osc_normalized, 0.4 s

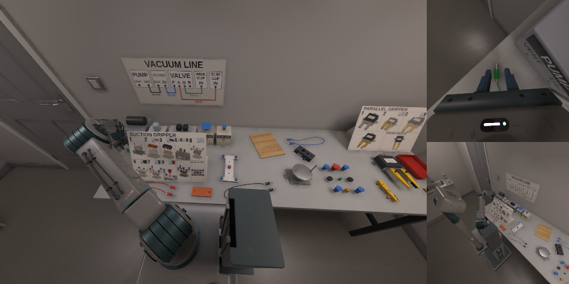R 554 -516 48, 20 -16 -97, -59 -81 1, 30. Base. Head -87 48. Camera -72 71 788, 3 -66 -75, -100 -5 0

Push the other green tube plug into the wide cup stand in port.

[-0.037, 0.053, -0.068, -0.014, -0.040, -0.174, 0.46, 0.000, 0.000, 0.000, 0.000, 0.000]
